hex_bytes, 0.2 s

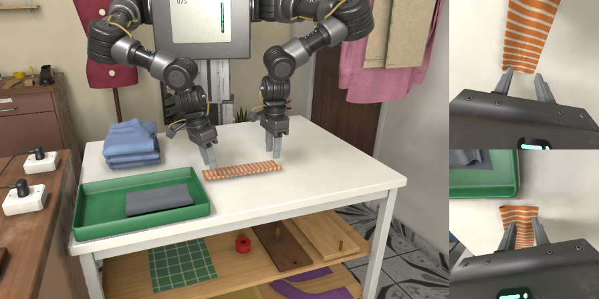R -56 455 926, 23 97 1, -47 10 88, 33. L 145 446 983, 0 100 0, -30 0 95, 45. Base. Camera 1313, -1 41 91, 100 2 0

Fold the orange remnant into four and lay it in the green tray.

7AC7E27DF85384F686B3D7677F47608048027DA8C3800800800
